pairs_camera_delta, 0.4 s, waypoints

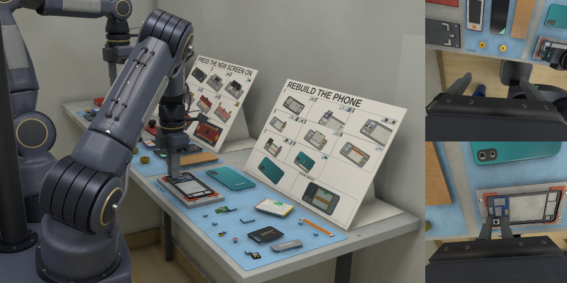R -107 84 1291, 0 95 31, 48 28 -83, 18. L -268 -162 1381, 0 95 31, 53 26 -80, 110. Base. Camera 515, 0 -95 -31

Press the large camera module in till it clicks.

R: position x=-5 y=+1 z=-4 rotation rx=-0.2 ry=-0.4 rz=-0.4 grip=-18 | L: position x=+0 y=+0 z=+0 rotation rx=+0.1 ry=+0.0 rz=+0.0 | base forward=+0 left=+0 turn_left=+0.0
